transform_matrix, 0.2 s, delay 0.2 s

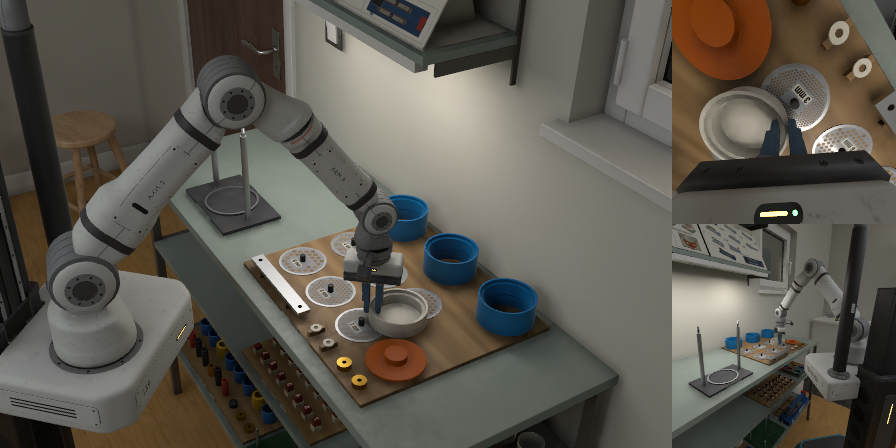R 509 282 38, 0 1 -100, -100 -8 0, 11. Base. Camera 764 -1030 1099, -20 81 -54, 97 25 0
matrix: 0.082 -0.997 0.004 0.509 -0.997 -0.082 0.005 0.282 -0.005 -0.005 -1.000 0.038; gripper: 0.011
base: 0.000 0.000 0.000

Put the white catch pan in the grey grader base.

matrix: 0.083 -0.997 0.005 0.509 -0.997 -0.083 0.006 0.282 -0.006 -0.006 -1.000 0.066; gripper: 0.000
